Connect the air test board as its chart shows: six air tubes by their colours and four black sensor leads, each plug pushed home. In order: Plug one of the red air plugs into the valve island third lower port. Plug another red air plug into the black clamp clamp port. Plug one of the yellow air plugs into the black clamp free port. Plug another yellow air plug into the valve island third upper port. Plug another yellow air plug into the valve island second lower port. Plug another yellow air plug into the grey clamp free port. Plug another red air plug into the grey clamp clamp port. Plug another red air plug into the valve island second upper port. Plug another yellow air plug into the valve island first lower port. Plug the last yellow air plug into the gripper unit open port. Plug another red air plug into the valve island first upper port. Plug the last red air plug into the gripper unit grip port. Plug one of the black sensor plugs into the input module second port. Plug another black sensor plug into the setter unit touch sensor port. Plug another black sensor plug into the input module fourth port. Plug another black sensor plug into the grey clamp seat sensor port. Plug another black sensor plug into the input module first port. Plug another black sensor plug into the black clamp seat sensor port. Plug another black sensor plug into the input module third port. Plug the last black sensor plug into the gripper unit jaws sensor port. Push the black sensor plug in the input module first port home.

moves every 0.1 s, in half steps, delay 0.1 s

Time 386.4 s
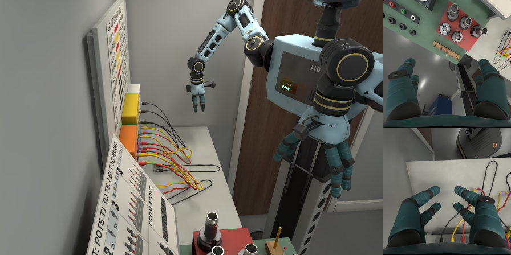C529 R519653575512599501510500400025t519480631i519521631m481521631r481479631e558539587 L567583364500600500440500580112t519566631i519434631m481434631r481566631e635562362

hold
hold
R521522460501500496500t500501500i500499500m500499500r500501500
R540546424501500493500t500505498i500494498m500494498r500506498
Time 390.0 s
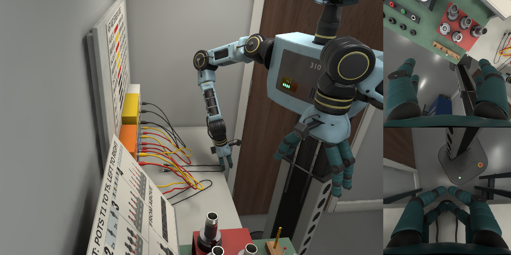C529 R558706524530595503509500400003t519490631i519509631m481508630r481492630e525593567 L567583364500600500440500580112t519566631i519434631m481434631r481566631e636561362

R576510508m500504502r500496502
R577506506m500504502r500496502
R577508506m500504502
R577512506
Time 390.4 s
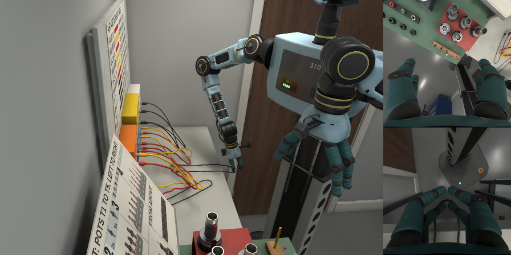C529 R571708525530595503509500400003t519490631i519509631m481509631r481490631e528598567 L567583364500600500440500580112t519566631i519434631m481434631r481566631e636561362

R576520508
R576528508
R577536509e529548483
R577544509m500503500
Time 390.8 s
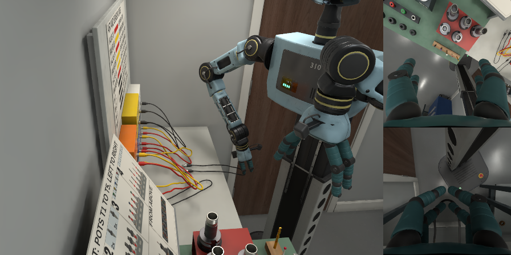C529 R582712527530595503509500400003t519490631i519509631m481510632r481490631e531603566 L567583364500600500440500580112t519566631i519434631m481434631r481566631e636561362

R559536506r500498501
R524514503m500502500
R490480499m500499500r500501500
R469446499m500498499r500502499
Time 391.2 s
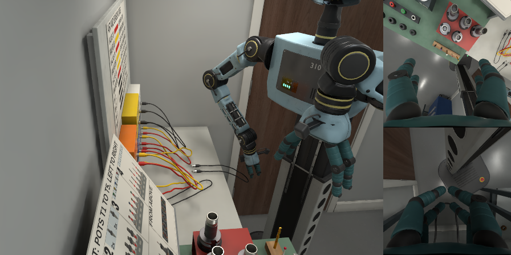C529 R591716527530595503509500400003t519490631i519509631m481512632r481488632e536610563 L567583364500600500440500580112t519566631i519434631m481434631r481566631e636561362

R454416497
R444392497m500498499
R450402496m500499500
R470436498
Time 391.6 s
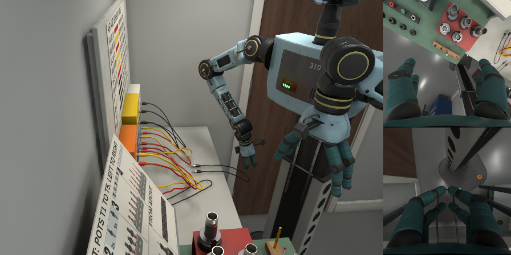C529 R582702527530595503509500400003t519490631i519509631m481510631r481490631e531600568 L567583364500600500440500580112t519566631i519434631m481434631r481566631e636561362

hold
hold
hold
hold
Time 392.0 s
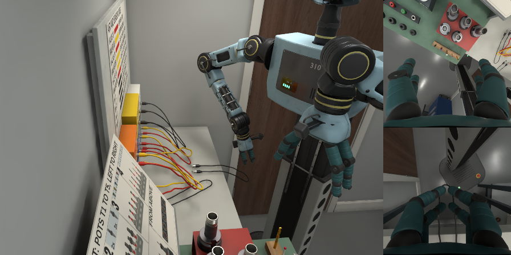C529 R580696526531595503509500400003t519490631i519509631m481510631r481490631e529594571 L567583364500600500440500580112t519566631i519434631m481434631r481566631e636561362

hold
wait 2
R499502502
hold
hold
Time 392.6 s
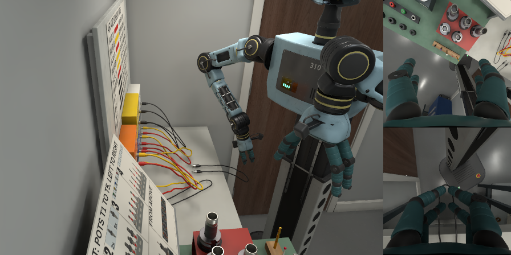C529 R580697526531595503509500400003t519490631i519509631m481510631r481490631e529594571 L567583364500600500440500580112t519566631i519434631m481434631r481566631e636561362

hold
hold
R454492492499500507500t500496500i500504500m500503500r500497500
R407484479498500514500t500489500i500511500m500511500r500489500
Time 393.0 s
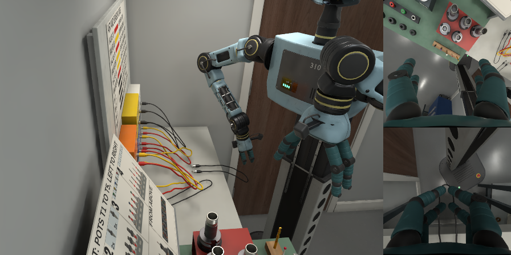C529 R579697526530595503509500400003t519490631i519509631m481510631r481490631e529594571 L567583364500600500440500580112t519566631i519434631m481434631r481566631e636561362

R375480473498500520500i500511500
R369482470498500520500r500492500
R373488472498500520500
R376494474498500520500
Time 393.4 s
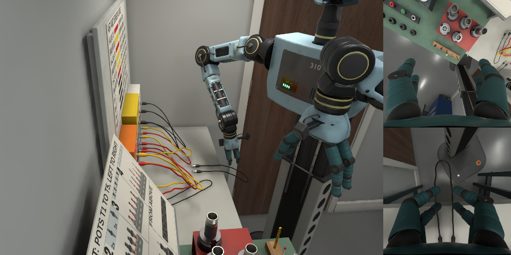C529 R558694522520598502509500400024t519480631i519520631m481520631r481480631e526588572 L567583364500600500440500580112t519566631i519434631m481434631r481566631e636561362

R384500475498500520500
R391504476498500517500
R394508476498500517500
R399508478500500516500
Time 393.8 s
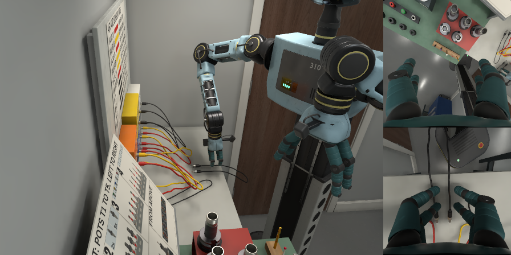C529 R538694517510600501509500400025t519479631i519521631m481521631r481480631e524585571 L567583364500600500440500580112t519566631i519434631m481434631r481566631e636561362

R431504485499500513500
R466502494
R490500499
hold
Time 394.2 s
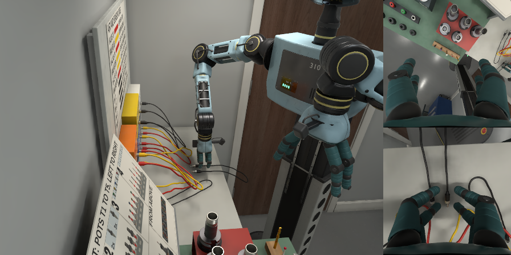C529 R526695515504600501509500400025t519479631i519521631m481521631r481480631e523586569 L567583364500600500440500580112t519566631i519434631m481434631r481566631e636561362

hold
hold
R503522500500502500500
R503542500e492522479
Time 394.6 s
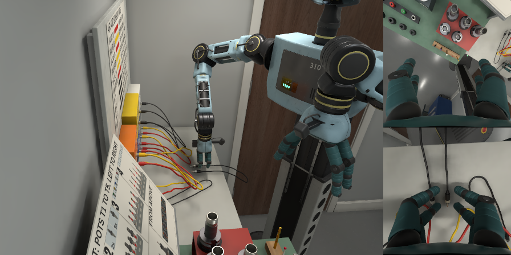C529 R526695515503600501509500400025t519479631i519521631m481521631r481480631e523586569 L567583364500600500440500580112t519566631i519434631m481434631r481566631e636561362

R504552498500504500500e493530475
R503548497
R504542498
R504534501
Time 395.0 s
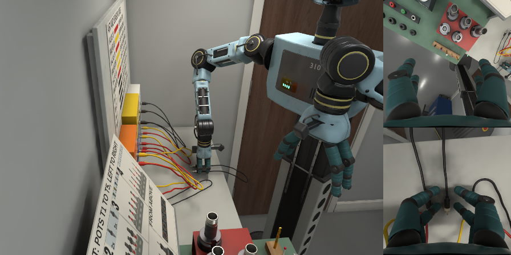C529 R526705514504600501507500400025t519479631i519521631m481521631r481480631e522592564 L567583364500600500440500580112t519566631i519434631m481434631r481566631e636561362

R503522503
hold
hold
hold
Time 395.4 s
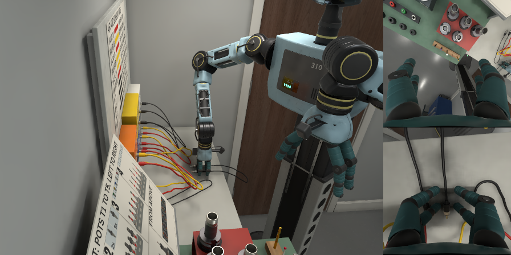C529 R526706514502600501507500400025t519479631i519520631m481520630r481479631e522593564 L568583363500600500440500580112t519566631i519434631m481434631r481566631e636561362

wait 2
Rr500501501
R502512504t500505500i500496500m500496501r500505501
Rm500491501r500510501
Rt500505500
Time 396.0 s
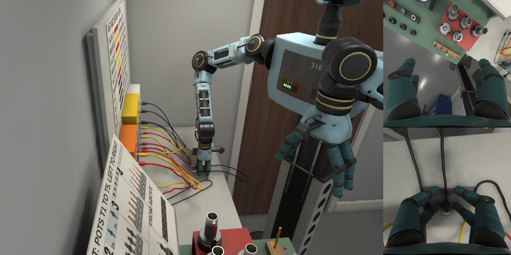C529 R526705514502600501507501400022t519481631i519519631m481520631r481479631e522593564 L567583363500600500440500580112t519566631i519434631m481434631r481566631e636561362

Rt500505500i500496500m500495500r500505500
Rt500505500i500496500m500494499r500507499
Ri500496500m500496500r500507499
Ri500496500r500506499
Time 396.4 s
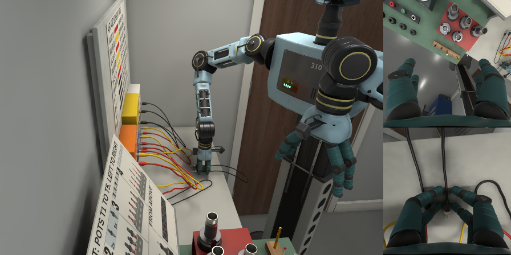C529 R526705514502600501507501400011t519487631i519515631m481515631r481481631e522593564 L567583363500600500440500580112t519566631i519434631m481434631r481566631e636561362

Rr500506500
hold
hold
Rm500499500r500502499
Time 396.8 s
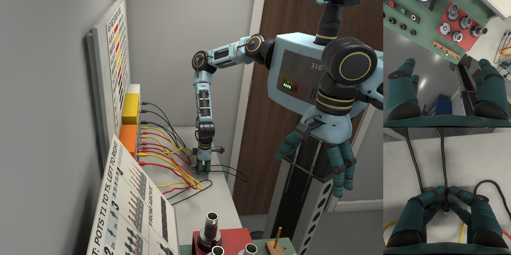C529 R526705514502600501507501400007t519489631i519512631m481513631r481481632e522593564 L567583363500600500440500580112t519566631i519434631m481434631r481566631e636561362

R503510503t500505498i500493497m500492497r500509497
R503506503t500508497i500488495m500487495r500515495
R502500504t500511495i500484492m500482492r500520492
R502490504t500511495i500484492m500483492r500518493
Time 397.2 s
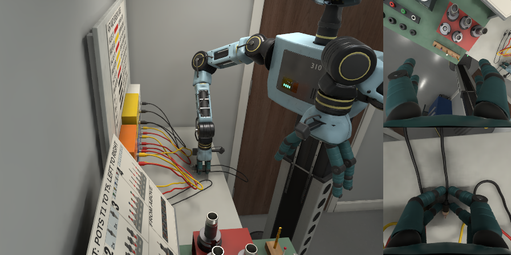C529 R526706514502600501507501400002t519491630i519509630m481510630r481484630e522593564 L567583363500600500440500580112t519566631i519434631m481434631r481566631e636561362

R503476503
R503466500498500499500
R503472500
Ri500484492
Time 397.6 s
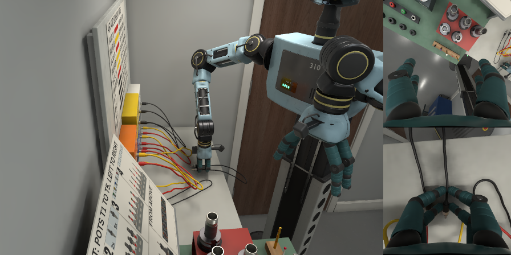C529 R526702514503600500507500400001t519491630i519509630m481510630r481485630e522590566 L567583364500600500440500580112t519566631i519434631m481434631r481566631e636561362

R502494501
hold
hold
hold
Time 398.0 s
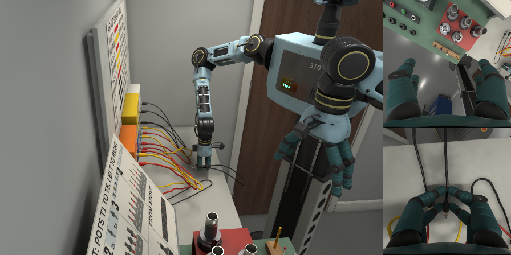C529 R527701514504600500507500400001t519491630i519509630m481510630r481485630e522590566 L567583364500600500440500580112t519566631i519434631m481434631r481566631e636561362

hold
hold
R525464498500504503500i500485493m500484493
R544428496500510503500t500509496i500486494m500486494r500515494
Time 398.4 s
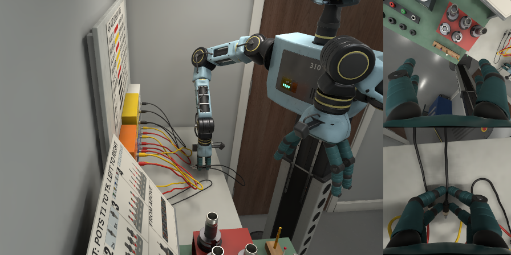C529 R527700514503600500507500400001t519491630i519509630m481510630r481485630e522590566 L567583364500600500440500580112t519566631i519434631m481434631r481566631e636561362

R535392488499518504500i500487494m500487494r500514494
R508372478500524503500t500508496i500488494m500487494r500513495
R478362467500526503500t500508497i500489495m500488495
R455360460500526503500r500512496
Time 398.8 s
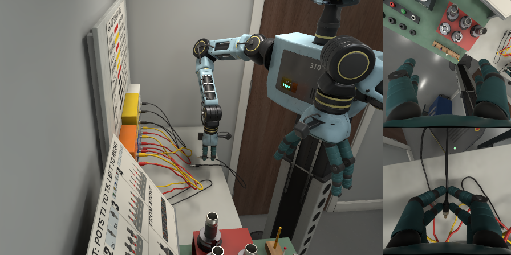C529 R530679511501600500494500400001t519491630i519509630m481510630r481485630e524579573 L567583364500600500440500580112t519566631i519434631m481434631r481566631e636561362

R438364459500520503500t500507497
R425368458
R416374456502502501500
R408380456502496501500m500489495
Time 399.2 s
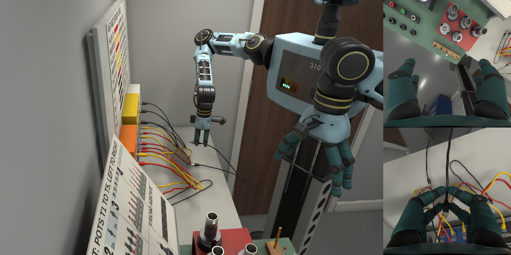C529 R518656504499600500486500401001t519491630i519509630m481510630r481485630e524572574 L567583364500600500440500580112t519566631i519434631m481434631r481566631e636561362

R402392457500488503500
R398404459500482503500
R397426463500474503500
R397446469500470503500
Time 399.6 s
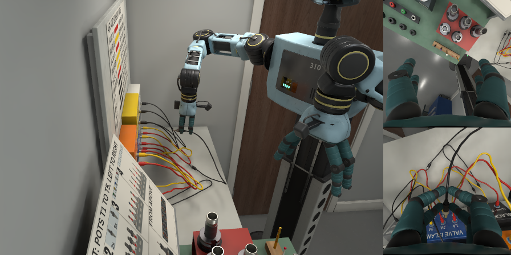C529 R500640497498600500495500400001t519491630i519509630m481510630r481485630e520572570 L567583364500600500440500580112t519566631i519434631m481434631r481566631e636561362

R400468474500466503500
R407482479499466504500e472512459
R417492483499472504500
R428498488499480504500
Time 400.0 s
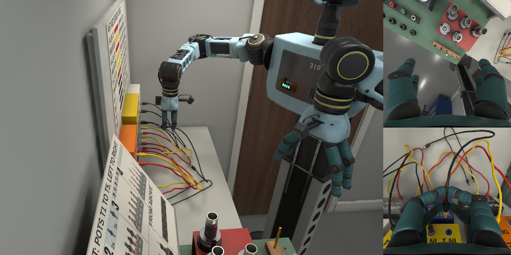C529 R483635492497600500514500401001t519491630i519509630m481510630r481485630e515575563 L567583364500600500440500580112t519566631i519434631m481434631r481566631e636561362

R441504491
R453506493
R470504498
hold
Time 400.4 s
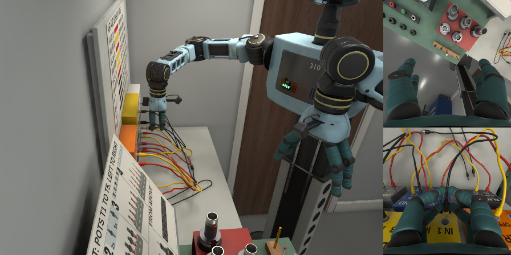C529 R474636491497600499519500402001t519491630i519508630m481510630r481485630e513576559 L567583364500600500440500580112t519566631i519434631m481434631r481566631e636561362

R497500500
hold
hold
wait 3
R504498501
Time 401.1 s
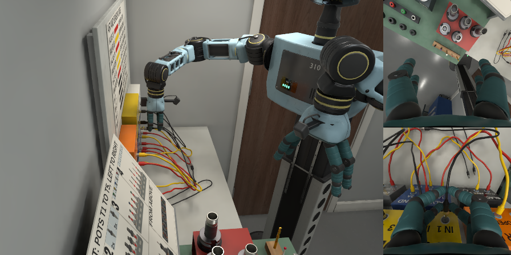C529 R474637491496600499519500402001t519491630i519508630m481510630r481485630e512577559 L567583364500600500440500580112t519566631i519434631m481434631r481566631e636561362

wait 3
R502498501
hold
R500498500
R496498499500504500500
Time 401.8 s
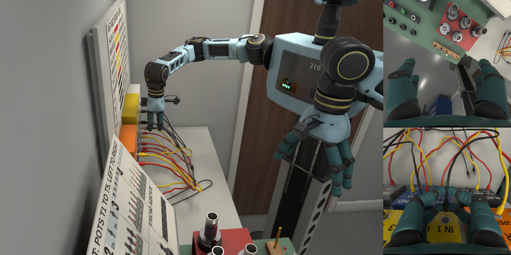C529 R474636491496600499519500402001t519491630i519508630m481510630r481485630e513576559 L567583364500600500440500580112t519566631i519434631m481434631r481566631e636561362

R493498499500508503500
R490498499500510503500
R489500498
R489502498
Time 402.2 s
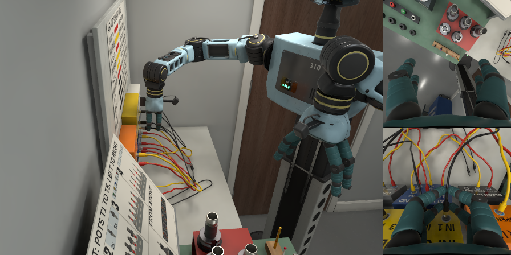C529 R472636491495600500515500401001t519491630i519508630m481510630r481485630e512577558 L567583364500600500440500580112t519566631i519434631m481434631r481566631e636561362

R490502499
R492502501
R494500500499500502500
R497500500
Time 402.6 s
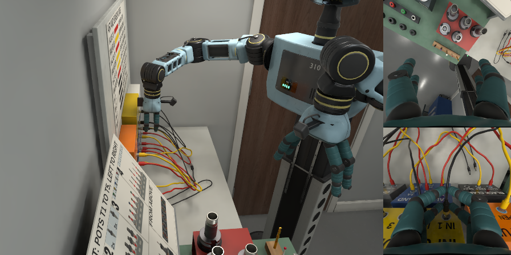C529 R470637490495600500514500401001t519491630i519508630m481510630r481486630e512577557 L567583364500600500440500580112t519566631i519434631m481434631r481566631e636561362

hold
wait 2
R499500502t500511495i500483492m500482492r500518492
R496500502t500515493i500479488m500478488r500523489
R494500500i500478488m500477488
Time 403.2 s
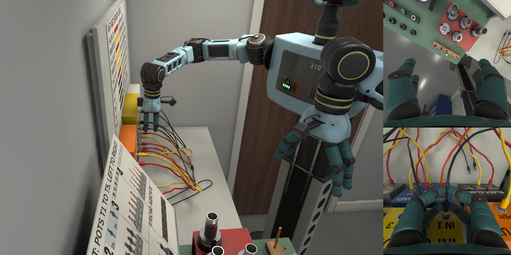C529 R470637490495600499514500401001t519491630i519508630m481510630r481486630e512577557 L567583364500600500440500580112t519566631i519434631m481434631r481566631e636561362

R489500501
R486500501
R484500500t500515492r500523488
R484500500
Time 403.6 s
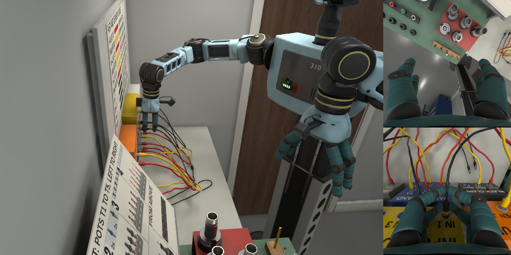C529 R469637490495600499514500401000t519491630i519508630m481510630r481486630e511578556 L567583364500600500440500580112t519566631i519434631m481434631r481566631e636561362

R482500500
R480500498
R479500500
R482502500
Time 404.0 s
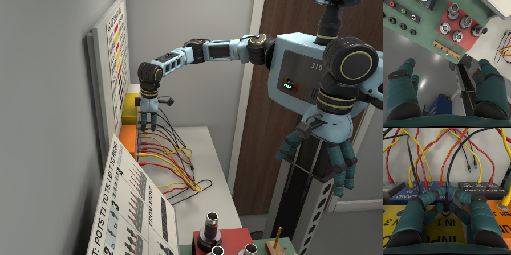C529 R467637490495600499514500401000t519491630i519508630m481509630r481486630e510578554 L567583364500600500440500580112t519566631i519434631m481434631r481566631e636561362

hold
hold
hold
hold
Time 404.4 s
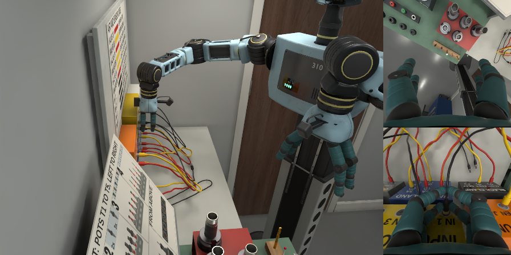C529 R467637490495600499514500401000t519491630i519508630m481509630r481486630e510578554 L568583364500600500440500580112t519566631i519434631m481434631r481566631e636561362

R494500500t500513494i500481490m500480490r500521490
R502498501500500500500t500503498i500493496m500492496r500510496
R504498501t500492500i500507500m500506500r500498499
R504496501t500488501i500513502m500511501r500494501
R511484502t500487501i500515502m500512501r500493501
